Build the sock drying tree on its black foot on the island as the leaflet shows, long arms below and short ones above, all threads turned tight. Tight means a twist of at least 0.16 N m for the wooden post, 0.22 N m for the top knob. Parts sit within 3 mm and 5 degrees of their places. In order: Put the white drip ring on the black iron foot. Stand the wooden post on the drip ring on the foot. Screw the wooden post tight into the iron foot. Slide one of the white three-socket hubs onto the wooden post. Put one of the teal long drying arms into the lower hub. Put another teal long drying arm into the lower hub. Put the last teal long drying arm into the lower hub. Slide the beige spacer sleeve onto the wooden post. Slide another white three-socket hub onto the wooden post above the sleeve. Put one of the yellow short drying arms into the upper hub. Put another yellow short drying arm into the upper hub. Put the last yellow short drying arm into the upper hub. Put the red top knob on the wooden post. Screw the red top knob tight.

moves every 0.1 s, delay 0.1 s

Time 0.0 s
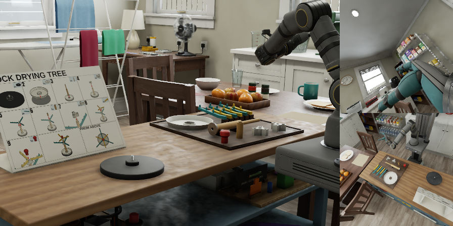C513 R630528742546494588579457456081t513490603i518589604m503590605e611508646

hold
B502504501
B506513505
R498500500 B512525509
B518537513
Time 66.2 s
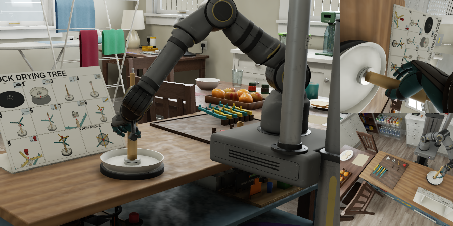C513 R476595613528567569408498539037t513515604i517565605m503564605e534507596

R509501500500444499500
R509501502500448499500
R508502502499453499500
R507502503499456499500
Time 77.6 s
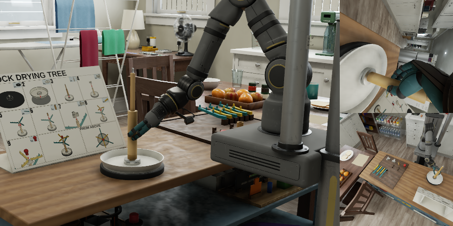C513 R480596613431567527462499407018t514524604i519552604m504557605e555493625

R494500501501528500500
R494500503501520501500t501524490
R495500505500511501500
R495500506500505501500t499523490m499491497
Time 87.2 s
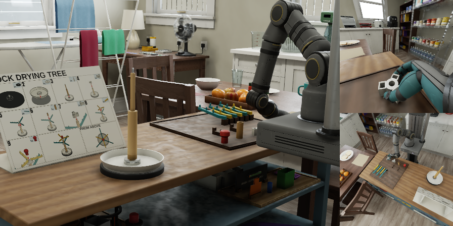C513 R611616736505572570600500493045t513510605i518567605m503568605e600509692

Rt500499500i499500500m500495500
Rt500504500i500499500m500499500
Rt501511499i500495499m500499499
Rt501518498i500490499m500497499
Rt501517497i500490498m500495498
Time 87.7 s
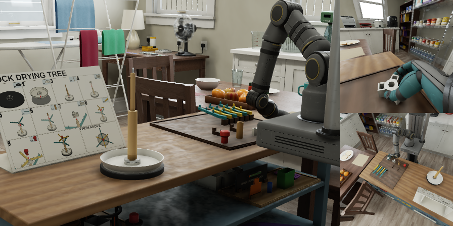C513 R611615736505572570600500493041t513511605i518564605m503565605e600509692

R500499501t501517497i500488498m500493499
R500494501m500492499
R500488500i499488498
R500481500
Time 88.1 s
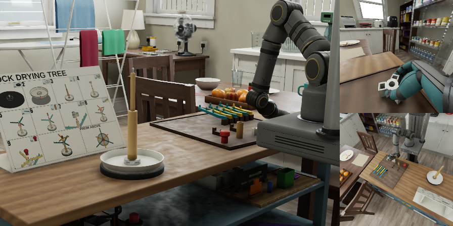C513 R611615736505572570600500493039t513513605i518564605m503565605e600508691

R500476500499500499500
R500474500
R500476500
R500485501
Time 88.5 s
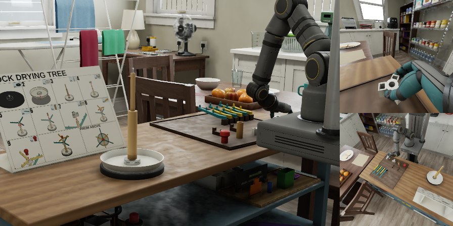C513 R611607736505572569600500493039t513513605i517563605m503564606e603502687

hold
hold
hold
R492495493500505504500
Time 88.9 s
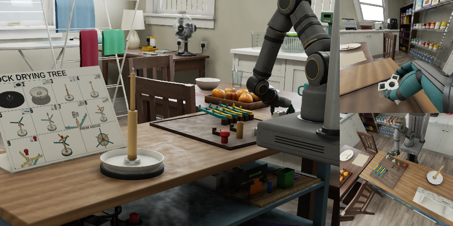C513 R611603736505572569600500493039t513513605i517563605m503564606e604499684

R483490486500510509500
R472484478501517515500
R464481473501522519500
R457479469500525521500
